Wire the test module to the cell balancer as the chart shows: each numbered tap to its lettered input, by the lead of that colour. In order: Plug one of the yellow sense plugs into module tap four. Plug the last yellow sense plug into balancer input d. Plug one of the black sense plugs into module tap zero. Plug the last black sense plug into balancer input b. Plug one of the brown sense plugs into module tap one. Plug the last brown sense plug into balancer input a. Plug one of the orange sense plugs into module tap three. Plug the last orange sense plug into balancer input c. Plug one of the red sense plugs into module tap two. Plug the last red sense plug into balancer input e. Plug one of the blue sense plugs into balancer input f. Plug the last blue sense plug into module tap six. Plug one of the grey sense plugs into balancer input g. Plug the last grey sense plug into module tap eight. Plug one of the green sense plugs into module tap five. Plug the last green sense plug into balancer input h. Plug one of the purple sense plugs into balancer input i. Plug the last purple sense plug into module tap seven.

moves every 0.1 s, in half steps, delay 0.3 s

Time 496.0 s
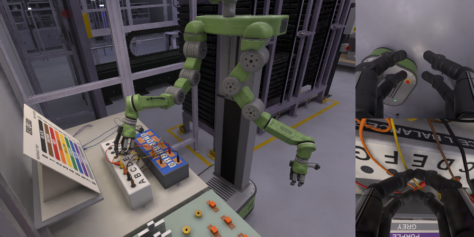C529 R421655448466588466571500429000t518494647i518505647m482505647r482492646e486618530 L650728461501600500465500406024t518520646i518480647m482480647r482520647e592631500

R499518503
R501518502
R502518503t500508496i500488495m500490495r500511495
R501518504
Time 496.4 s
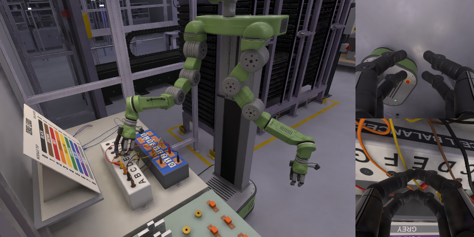C529 R421657448466588466571500429000t518494647i518505647m482504646r482493646e486619530 L650728461501600499465500406024t518520646i518480647m482480647r482520647e592631500

hold
Rt500509496i500486494m500487494r500513494
R499510503t500511495i500484492m500485492r500515492
Rt500513494i500482491m500483491r500518491
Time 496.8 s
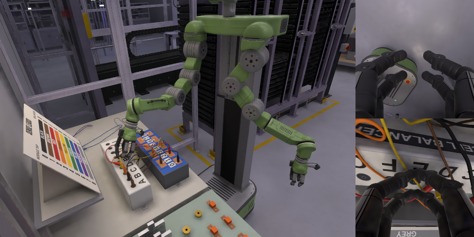C529 R421660448466587465571500429000t518494647i518505647m482504646r482493647e487620531 L650728461501600499465500406024t518520646i518480647m482480647r482520647e592631500

Rt500515493i500479489m500480489r500521489
R501516504t500516491i500477487m500478487r500522487
R499520506r500522488
hold
R499520506
hold
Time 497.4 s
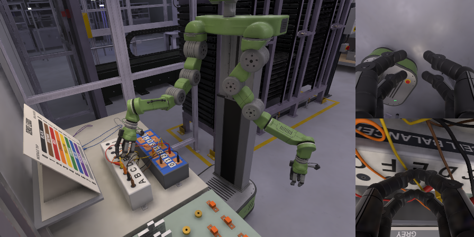C529 R421660448466587465571500429000t518495646i518505646m482504646r482494646e487620531 L650728461501600499465500406024t518520646i518480647m482480647r482520647e592631500

hold
R502508506
R502496506
R502488506500500500500
R501480504t501515492m500478488
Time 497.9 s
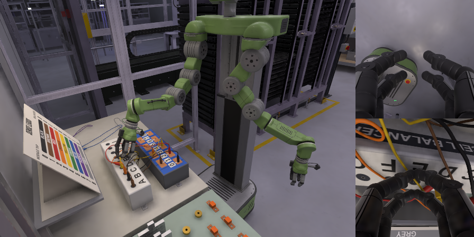C529 R421660448466587466571500429000t518495646i518505646m482504646r482494646e487620531 L650728461500600499465500406024t518520646i518480647m482480647r482520647e592631500

R503470505t501510495i500484492m500485492r500516492
R507464507t500503498i500495497m500496497r500506497
R508460509t500492500i500508500m500510500r500493500
R507458510t500490500i500511500m500511500r500491500
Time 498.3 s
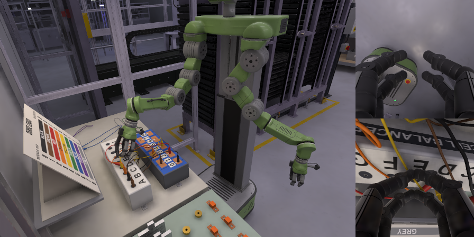C529 R421657448466588466571500429000t518495646i518505646m482504646r482494646e487619531 L649728461501600500465500406024t518520646i518480647m482480647r482520647e592631500

R507458510m500510501
R507462510
R505470507
R502482503
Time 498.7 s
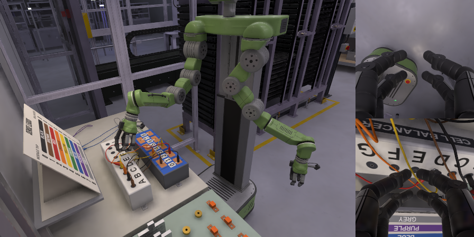C529 R423648450466587465571500429012t518485646i518514646m482514646r482486646e487617531 L650728461501600500465500406024t518520646i518480647m482480647r482520647e592631500

R501490502
hold
hold
hold
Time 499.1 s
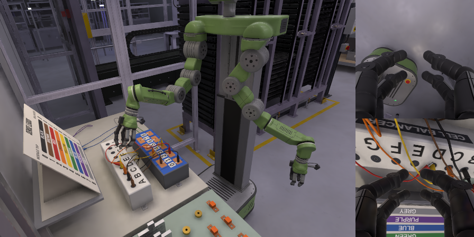C529 R423644450466587465571500429016t519484646i518516646m482516647r482485646e487616531 L650728461501600499465500406024t518520646i518480647m482480647r482520647e592631500

hold
R499500503
R498500501
R498500501
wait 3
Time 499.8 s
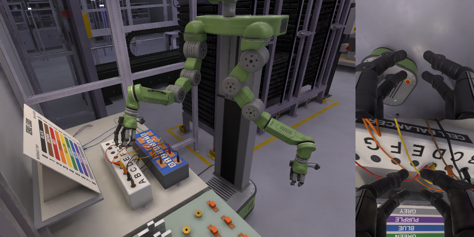C529 R423644450466588466571500429016t519484646i518516646m482516647r482485646e487616530 L650728461501600499465500406024t518520646i518480647m482480647r482520647e592631500

R499484503t500499500i500501500m500501500r500498500
R499470503
R499462503
R501464502
R501476502
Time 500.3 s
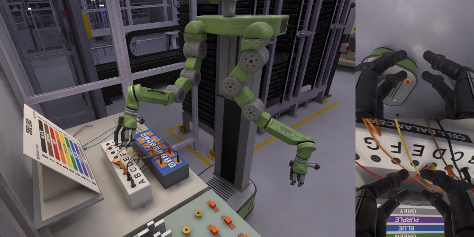C529 R423643450466588466571500429016t519484646i518516646m482516647r482484646e487616530 L650728461501600499465500406024t518520646i518480647m482480647r482520647e592631500

hold
hold
R499498503
B501500500
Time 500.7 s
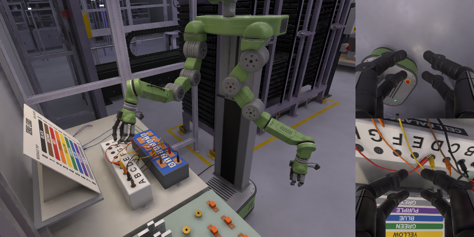C529 R423637450466587466571500429018t519483646i518517646m482517647r482483646e486613529 L650728461501600499465500406024t518520646i518480647m482480647r482520647e592631500

B508496500
B520490500
B534483500
B543479499
B546478499
B542480499
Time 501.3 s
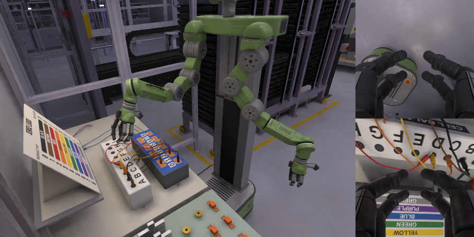C529 R421636449465587465571500429018t519483646i518517646m482517647r482483646e482612528 L647729460500600499465499406024t518520646i518480647m482480647r482520647e588631499

B534484499
B520490500
hold
hold
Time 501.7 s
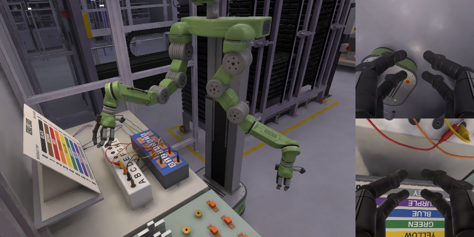C529 R398638444466588466571500429018t519483646i518517646m482517647r482483646e463613523 L625728454501600500465500406024t518520646i518480647m482480647r482520647e568631493

hold
hold
hold
hold
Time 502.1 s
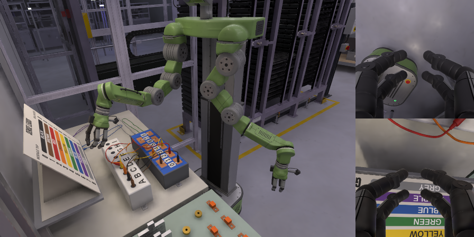C529 R395636443466587465571500429018t519483646i518517646m482517647r482483646e458613522 L621728453501600499465500406024t518520646i518480647m482480647r482520647e563631491

hold
hold
hold
hold
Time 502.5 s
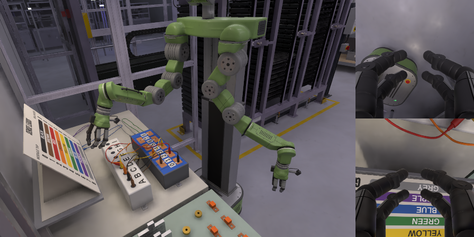C529 R394637442466588466571500429018t519483646i518517646m482517647r482483646e458612521 L621728453501600500465500406024t518520646i518480647m482480647r482520647e563631491

R505498507
R508498509502502499500
R522496504505512494500
R533494499511526485500
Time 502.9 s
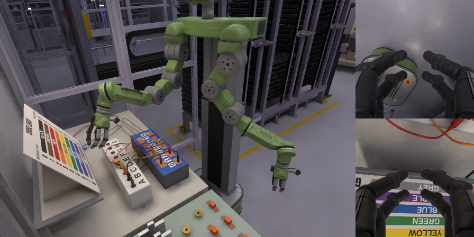C529 R395637442466587466571500429018t519483646i518517646m482517647r482483646e458613521 L621728453500600499465500406024t518520646i518480647m482480647r482520647e563631491

R534496496517540476500
R525498495520548472500
R519502492519552468500
R513504494515552465500
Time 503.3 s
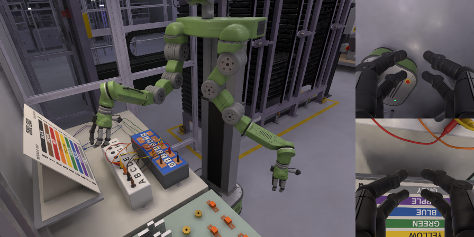C529 R399636443468590472564499423018t519483646i518517646m482517647r482483646e459610519 L621728453501600499465500406024t518520646i518480647m482480647r482520647e563631491

R509506496511552463500
R509506499508552463500
R507506500505554462500e454428476
R504508499500554461500
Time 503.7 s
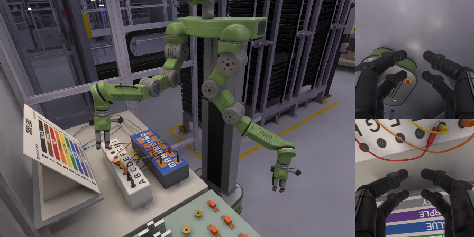C529 R404638441486599496528500404018t519483646i518517646m482517647r482483646e453589507 L621728453501600500465500406024t518520646i518480647m482480647r482520647e563631491

R502512499496552462500
R500510500491552462500
R499512503489552464500
R498514504486552466500
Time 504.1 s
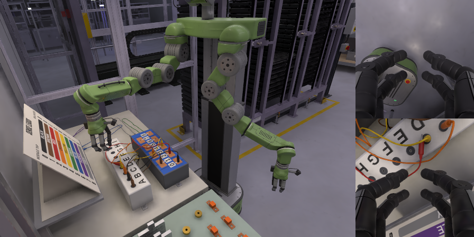C529 R406640441513599499490500401018t519483646i518517646m482517647r482483646e443576503 L621728453500600499465500406024t518520646i518480647m482480647r482520647e563632492

R497514502482552466500
R496516505478550469500
R497516507479546473500
R498518508480540478500
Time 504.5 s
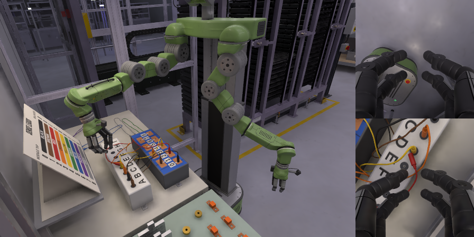C529 R406642440532594486458501409018t519483646i518517646m482517647r482483646e437573506 L621728453501600500465500406024t518520646i518480647m482480647r482520647e563632491

R499512506484528484500
R501508504492516491500
R501504502495508496500
Re502566506
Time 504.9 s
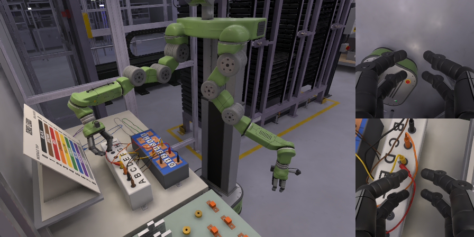C529 R406646440541581458428500430018t519483646i518517646m482517647r482483646e437584518 L621728453501600499465500406024t518520646i518480647m482480647r482520647e563632492

hold
Re502560499
hold
hold
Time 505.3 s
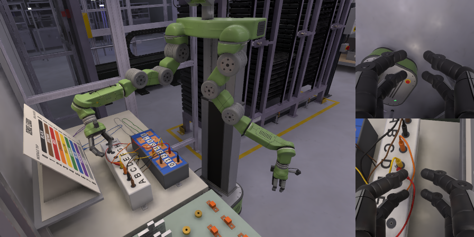C529 R406647439541579454425500434018t519483646i518517646m482517647r482483646e437586519 L621728453501600500465500406024t518520646i518480647m482480647r482520647e563632492

R504508502500504500500t500501500i500499500m500499500r500501500 Le505490497
R506520501500508500500t500503500i500495499m500495499r500504499e508526504 Le505488497
R506532501500508500500t500501500i500499500m500499500r500501500e512544506 Le503490498
R506536501500508500500t500502499i500496499m500496499r500504499
R503526501t500499501i500502501m500502501r500499501
R501518502t500499501
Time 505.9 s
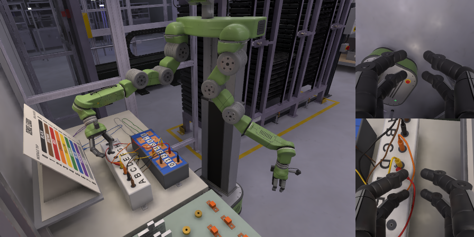C529 R406648439540579453423500436015t519484646i518516646m482516646r482484646e438588520 L621728453501600500465500406024t518520646i518480647m482480647r482520647e564630491

hold
Ri500501500m500501500
hold
Rt500504500i500497500m500496500r500503500
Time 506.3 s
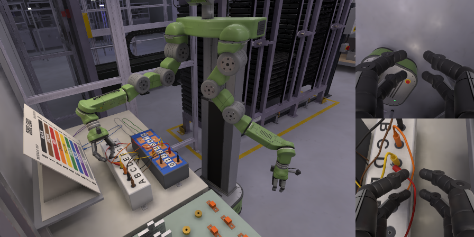C529 R407655439538579452421501439015t519484647i518515647m482515647r482485646e439594521 L621728453501600499465500406024t518520646i518480647m482480647r482520647e564630491

Rt500506500i500495500m500494500r500505500
Rt500506500i500495500r500505500
Rt500506500i500495500m500494500r500505500
Rt500506500i500495500m500494500r500505500
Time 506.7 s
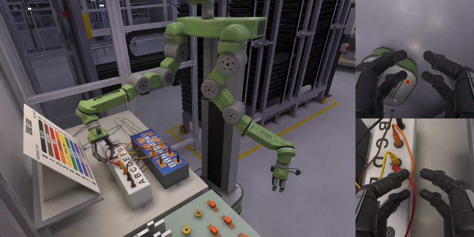C529 R406655439538579452421500439013t519486647i518515647m482514647r482485647e439594521 L621728453501600499465500406024t518520646i518480647m482480647r482520647e564630491

Ri500495500m500494500r500505500
Rt500506500i500494500m500494500r500506500
Rt500506499i500494499m500492499r500507499
Rt500505499i500493499r500508498
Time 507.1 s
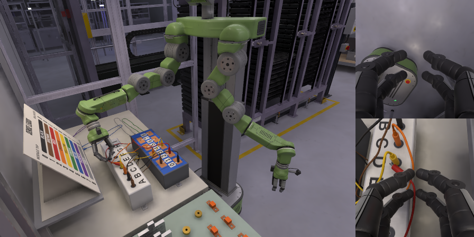C529 R406655439538579452421500439000t519494647i518509647m482508647r482490647e439594521 L621728453501600499465500406024t518520646i518480647m482480647r482520647e564630491

Rt500504498i500494498m500493497r500507497
Rt500508496i500489495m500487494r500513494
Rt500512494i500484492m500482491r500518491
Rt500513494i500482491m500481490r500520491
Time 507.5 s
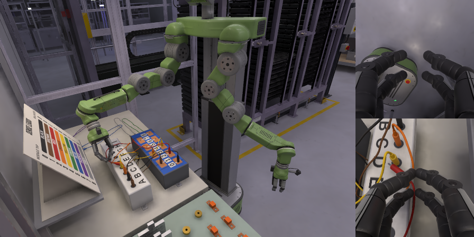C529 R406655439538579452421500439000t519496648i518508648m482507649r482491649e439594521 L621728453501600499465500406024t518520646i518480647m482480647r482520647e564630491

hold
Rr500519491
hold
hold
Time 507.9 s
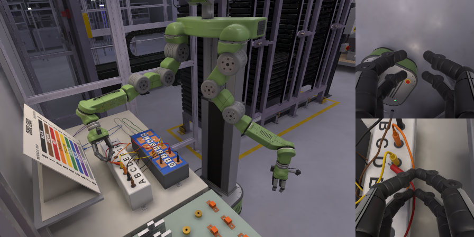C529 R406655439538579452421500439000t519497647i518507648m482506648r482491648e439594521 L621728453501600499465500406024t518520646i518480647m482480647r482520647e564630491

hold
hold
hold
hold
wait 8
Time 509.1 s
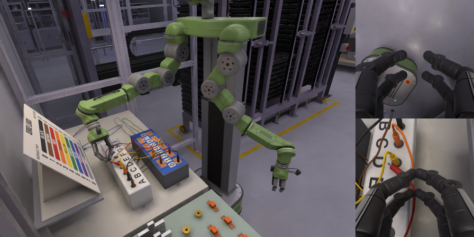C529 R406655439538579452421500439000t519497648i518507648m482506648r482491648e439594521 L621728453501600499465500406024t518520646i518480647m482480647r482520647e564630491

hold
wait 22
R499496506498506501500
R496492508498512501500
R490484514500522500500
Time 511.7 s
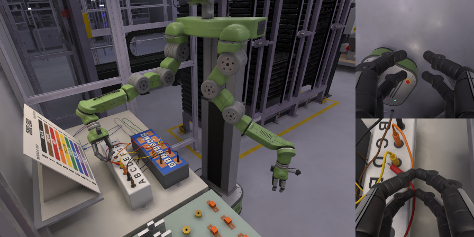C529 R406655439538579452421500439000t519497648i518507648m482506648r482491648e439594521 L621728453501600499465500406024t518520646i518480647m482480647r482520647e564630491

R485476517500530500500
R480476528497538499500
R477480538494542499500
R476488546493542497500
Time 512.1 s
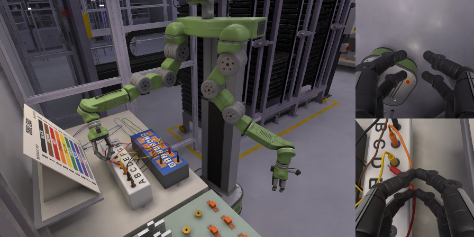C529 R405653440533579448416500446000t519497648i518507648m482506648r482491648e442596524 L621728453501600500465500406024t518520646i518480647m482480647r482520647e564630491

R475492549492540496500
R479498551492538498500
R483502553492536498500
R488506557490534500500
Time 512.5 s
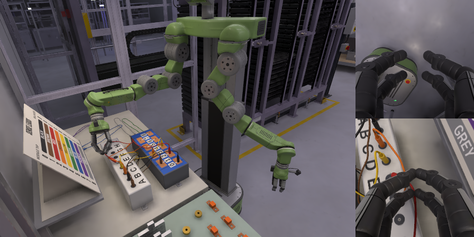C529 R399649448515577438403500476000t519497648i518507648m482506648r482492648e451602536 L621728453501600499465500406024t518520646i518480647m482480647r482520647e564630491

R492508559490530500500
R496512561491528501500
R498514560491528501500
R500522560491524501500
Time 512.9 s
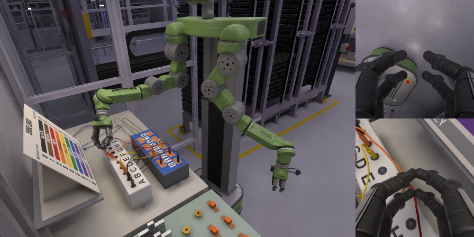C529 R395650459499572431400499501000t519497648i518507648m482506648r482492648e461609547 L621728453501600499465500406024t518520646i518480647m482480647r482520647e564630491

R503526557491520501500
R504526551493516500500
R503524544494514502500
R503518532497510502500
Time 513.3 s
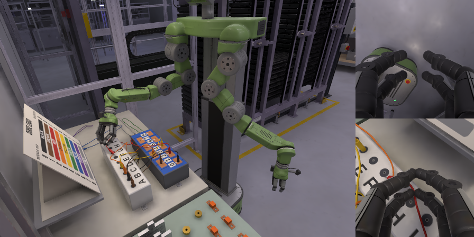C529 R395653471485568428402499520000t519497648i518507648m482506648r482492648e471614556 L621728453501600499465500406024t518520646i518480647m482480647r482520647e564630491

R503514522498506501500
hold
hold
hold
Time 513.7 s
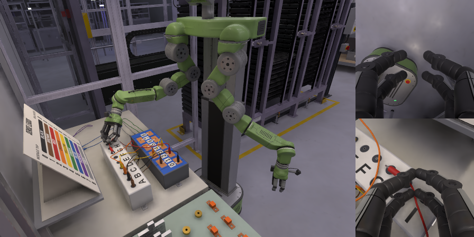C529 R395657478478565427404499528000t519497648i518507648m482506648r482492648e477616560 L621728453501600499465500406024t518520646i518480647m482480647r482520647e564630491

hold
hold
hold
hold
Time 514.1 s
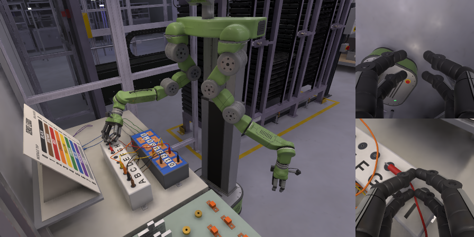C529 R395658479478565427404499529000t519497648i518507648m482506648r482492648e477616561 L621728453501600499465500406024t518520646i518480647m482480647r482520647e564630491

hold
hold
hold
hold
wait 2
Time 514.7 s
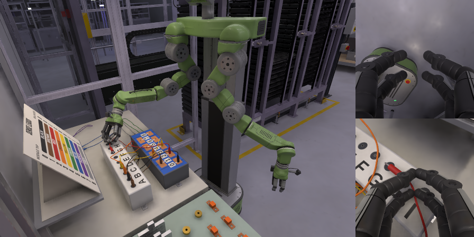C529 R395658479478565427404499529000t519497648i518507648m482506648r482492648e477616561 L621728453501600499465500406024t518520646i518480647m482480647r482520647e564630491

hold
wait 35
R500502500
R500504500t500512494i500483492m500482491
R501504502t500506496i500489494m500489494r500512494
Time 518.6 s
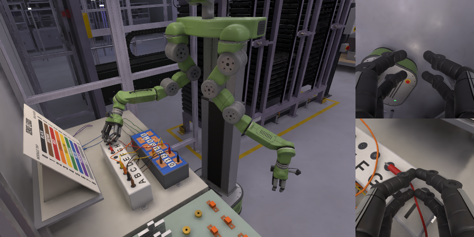C529 R395658479478565427404499529000t519497648i518507648m482506648r482492648e477616561 L621728453501600499465500406024t518520646i518480647m482480647r482520647e564630491

Rt500495498i500500497m500501497r500501497e500508500
Rt500488499i500508498m500509498r500493498
Rt500489500i500509500m500510499r500492499
Rm500510500r500491500
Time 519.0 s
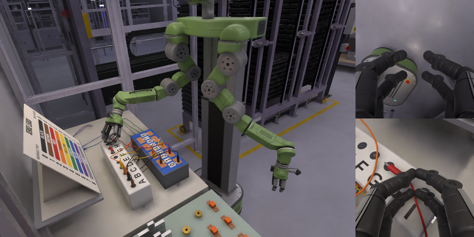C529 R395659479478565427404499529000t519496647i518507647m482506648r482492648e477617561 L621728453501600499465500406024t518520646i518480647m482480647r482520647e564630491

Rr500493501
Ri500501500
Rm500500501r500496501
Rm500498501
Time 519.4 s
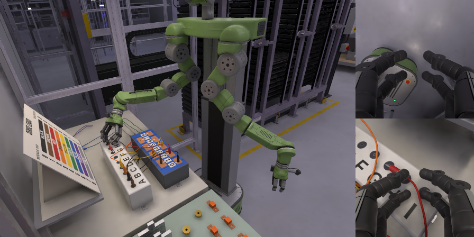C529 R395659479478565427404499529015t519484647i518515647m482516646r482485646e477618561 L621728453501600499465500406024t518520646i518480647m482480647r482520647e564630491

Rm500498500
Rr500498501
Rr500499501
hold
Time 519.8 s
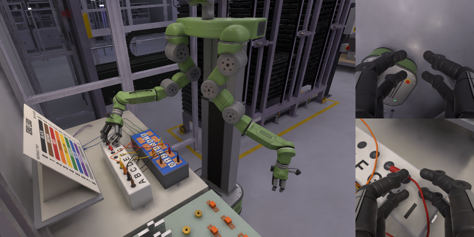C529 R395659479478565427404499529016t519484647i518516646m482517647r482482646e477617561 L621728453501600499465500406024t518520646i518480647m482480647r482520647e564630491

hold
R500496500503496498500t500498500i500502500m500502500r500498501
R499492498508490497500
R499490496519478496500r500499500
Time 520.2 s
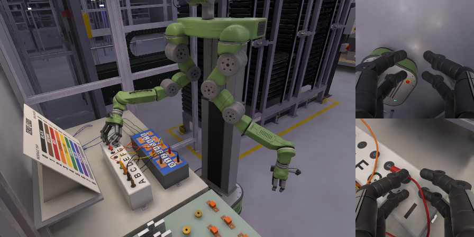C529 R395659480478565427404499529016t519484647i518516646m482516646r482482647e477617561 L621728453501600499465500406024t518520646i518480647m482480647r482520647e564630491

R498492494528468495500r500501500
R498492494534458496500r500501499
R501494494538452498500
R503492493540448502500
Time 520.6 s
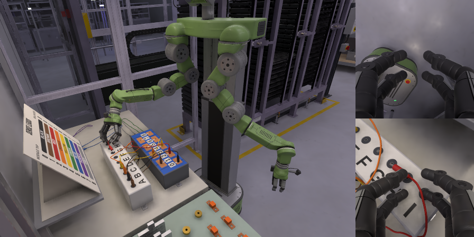C529 R395658479487572432402499518019t519482647i518517647m482518646r482481647e473615558 L621728453501600499465500406024t518520646i518480647m482480647r482520647e564630491

R506492491539446504500
R509492492536444509500
R510492493532442512500
R514494495529440514500
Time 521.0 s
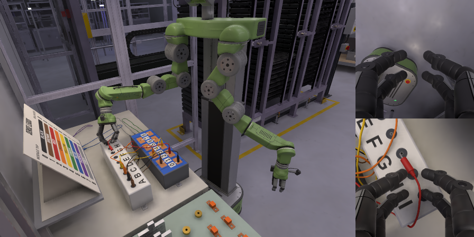C529 R396658478508588452401499483020t519482647i518518647m482518647r482482646e459607549 L621728453501600499465500406024t518520646i518480647m482480647r482520647e564630491

R514496495526440516500
R512496496521438517500
R512496499519438516500
R512496499514436517500
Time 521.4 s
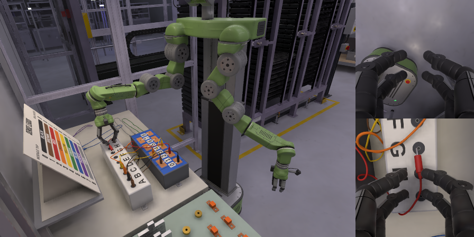C529 R399657477514597481421500439020t519482647i518518647m482518647r482482646e451599536 L621728453501600499465500406024t518520646i518480647m482480647r482520647e564630491

R513496501509436516500
R511496502506434513500
R509498503505434511500
R508496504501432509500
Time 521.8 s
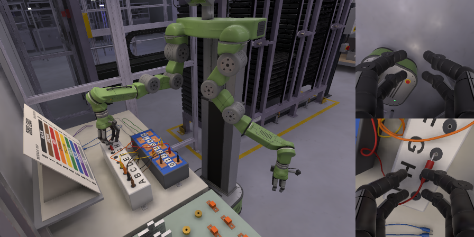C529 R400656476508600496451500413020t519482647i518518647m482518647r482482646e452599532 L621728453501600499465500406024t518520646i518480647m482480647r482520647e564630491

R506496505500432507500
R503496505499432503500
R502496503502432499500
R501494504502432496500
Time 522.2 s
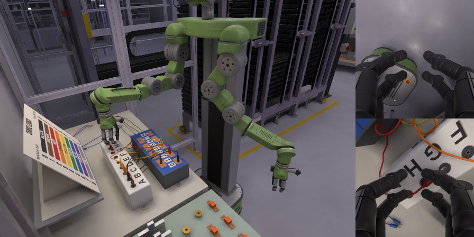C529 R402656477501600500498500400020t519482647i518518647m482518647r482482646e455602531 L621728453501600499465500406024t518520646i518480647m482480647r482520647e564630491

R499496503502432496500
R498496501503434493500
R498496501505432494500
R497494499507432493500
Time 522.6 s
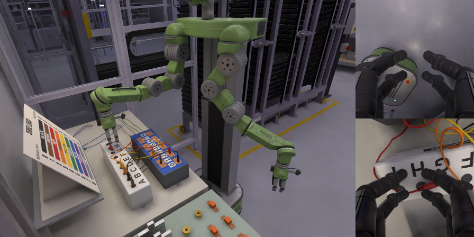C529 R402655478502600502551501414020t519482647i518518647m482518647r482482646e455604531 L621728453501600499465500406024t518520646i518480647m482480647r482520647e564630491

R496494498508434494500
R495494496510434493500
R495496493513434494500
R497496492517434496500
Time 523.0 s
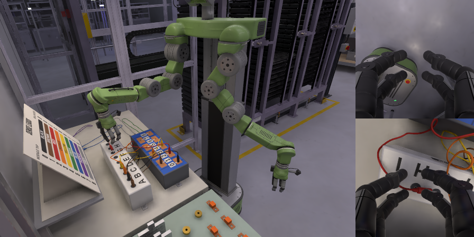C529 R401654477505600508585500448020t519482647i518518647m482518647r482482646e452602527 L621728453501600499465500406024t518520646i518480647m482480647r482520647e564630491

R498496489519434499500
R499496488520436501500
R499496488521438502500e510492469
R501496487523438506500
